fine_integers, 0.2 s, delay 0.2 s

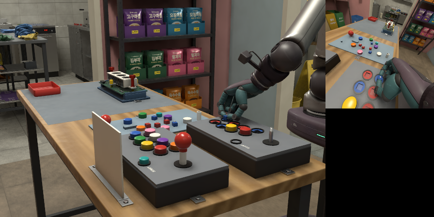R 500 73 44, 38 2 -92, 7 -100 0, 4, tips 18 33 106, 18 59 108, 7 43 73, -10 41 65, -22 39 58. Camera 1038 922 363, -36 -89 -28, -92 38 -1
50014,7259,4352,-30689,-1129,-6147,362,1766,3257,10589,1826,5902,10841,662,4336,7290,-978,4069,6475,-2155,3881,5848

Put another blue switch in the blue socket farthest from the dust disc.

50016,7265,4330,-30685,-1125,-6146,925,1770,2936,10545,1729,6375,10831,657,4353,7232,-981,4075,6487,-2132,3879,5852
